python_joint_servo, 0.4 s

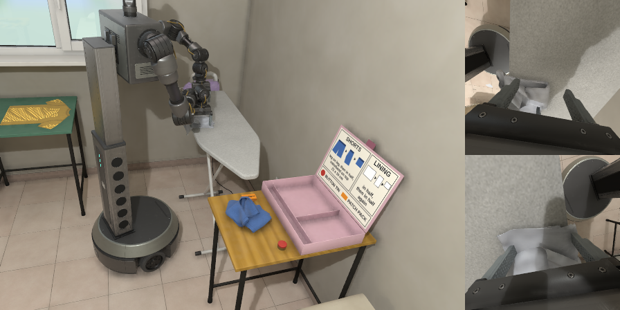R joints 17 2 -52 90 61 -107 -80, 421 -80 94, 0 1 -100, -95 32 0, 109. L joints 82 10 -114 85 -56 -4 56, 509 56 178, 0 -15 -99, 94 -32 5, 88. Torso joints 945. Base. Camera -595 -1642 1049, 54 65 -53, 80 -59 9
right.servo_j([0.301, 0.041, -0.912, 1.571, 1.063, -1.874, -1.397])
right.gripper.move(0.109)
left.servo_j([1.429, 0.171, -1.989, 1.489, -0.974, -0.071, 0.977])
left.gripper.move(0.088)
torso.move(0.945)
base.move(0.000, 0.000, 0.000)

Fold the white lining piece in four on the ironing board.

right.servo_j([0.305, 0.047, -0.921, 1.579, 1.063, -1.882, -1.387])
base.move(0.000, 0.000, 0.001)
